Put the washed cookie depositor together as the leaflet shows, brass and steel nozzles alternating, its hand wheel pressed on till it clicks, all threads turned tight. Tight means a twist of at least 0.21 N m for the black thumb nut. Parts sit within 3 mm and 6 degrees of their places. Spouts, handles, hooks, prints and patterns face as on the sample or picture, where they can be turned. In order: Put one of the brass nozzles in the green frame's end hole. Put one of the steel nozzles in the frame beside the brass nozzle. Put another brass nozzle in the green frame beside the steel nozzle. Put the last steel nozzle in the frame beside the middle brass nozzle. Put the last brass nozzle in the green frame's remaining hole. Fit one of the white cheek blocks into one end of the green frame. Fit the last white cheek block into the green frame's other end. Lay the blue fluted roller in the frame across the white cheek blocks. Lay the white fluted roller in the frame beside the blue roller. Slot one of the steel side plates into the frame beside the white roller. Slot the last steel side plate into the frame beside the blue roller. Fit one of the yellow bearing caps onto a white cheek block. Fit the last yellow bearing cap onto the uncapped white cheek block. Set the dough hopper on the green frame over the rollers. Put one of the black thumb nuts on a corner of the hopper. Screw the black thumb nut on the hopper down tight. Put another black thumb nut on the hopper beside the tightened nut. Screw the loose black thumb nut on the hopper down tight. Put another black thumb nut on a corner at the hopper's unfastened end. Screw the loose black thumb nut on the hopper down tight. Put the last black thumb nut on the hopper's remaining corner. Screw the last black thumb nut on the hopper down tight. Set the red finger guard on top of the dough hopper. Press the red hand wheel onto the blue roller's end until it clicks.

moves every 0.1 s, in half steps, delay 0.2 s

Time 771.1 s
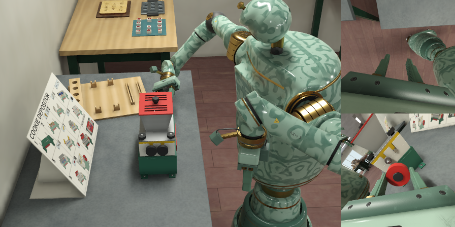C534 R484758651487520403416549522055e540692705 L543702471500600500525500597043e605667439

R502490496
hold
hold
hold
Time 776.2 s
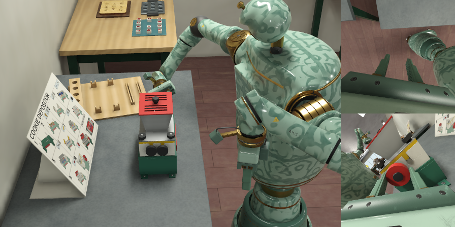C534 R484753638504500400414550497055e526695700 L543702472500600499525501597043e605667439

hold
hold
hold
R502498482
R502498492
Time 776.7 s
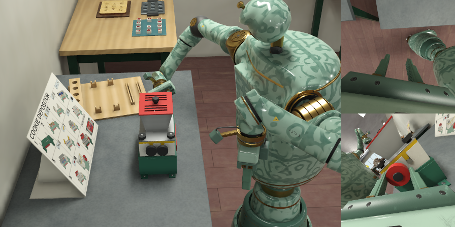C534 R484753638504500400414550497055e526695700 L543702472500600499525501597043e605667439

R501498497
R499498503
R501500504
R501500504
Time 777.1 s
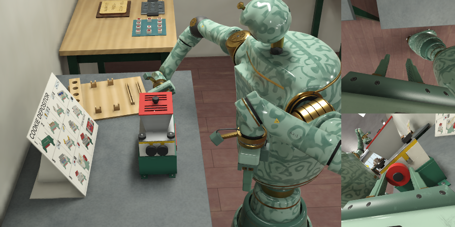C534 R484753638504500400414550496055e526695700 L543702471500600500524500597043e605667439

R501500504
hold
hold
R501498504500500500517
hold
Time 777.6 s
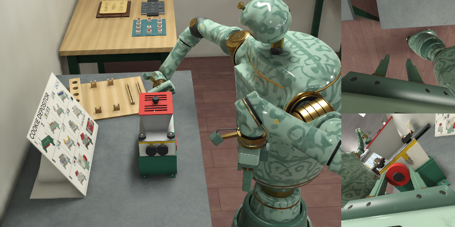C534 R484753639504500400414550496055e526695700 L543702471500600500525500597043e605667439

hold
hold
R500500510
R500500529
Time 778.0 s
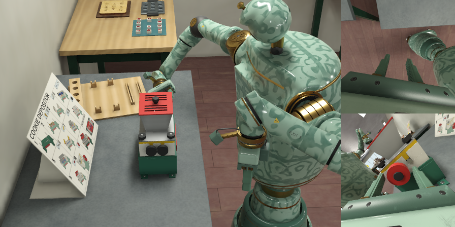C534 R484752639504500400414550496072e526695700 L543702471500600499525501597043e605667439

R499498549
R500494560
R499480566
R499456569
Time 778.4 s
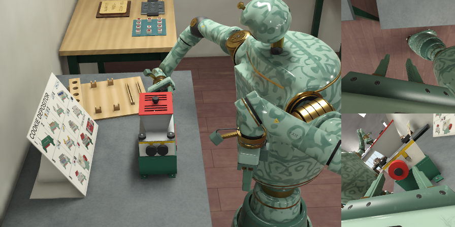C534 R484752647504500400414550496072e527695700 L543702471500600500525500597043e605667439

R498444562
R499448544
R500464524
R500484510
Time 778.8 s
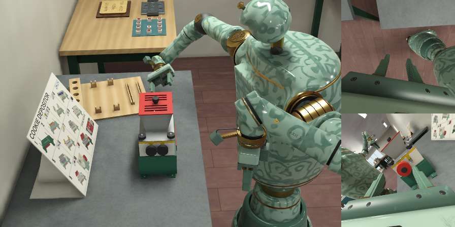C534 R483743661504500400414550497072e531692702 L543702471500600500525500597043e605667439

R501496502500500500500
hold
hold
hold
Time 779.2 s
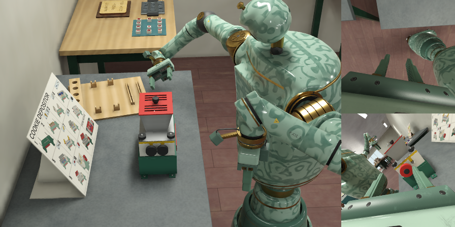C534 R483740663504501400414550497072e533691703 L543702471500600500525500597043e605667439

hold
hold
hold
hold
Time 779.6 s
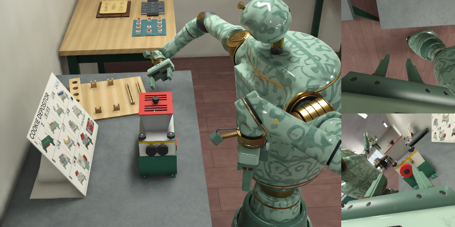C534 R483740663504500400414550497072e533691704 L543702471500600500525500597043e605667439

hold
hold
hold
hold
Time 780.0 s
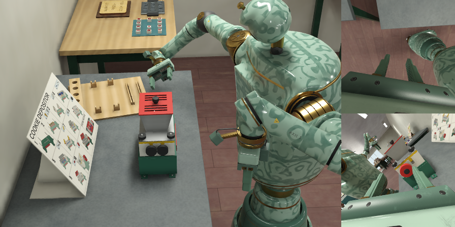C534 R483740663504500400414550497072e533691704 L543702471500600500525500597043e605667439

done
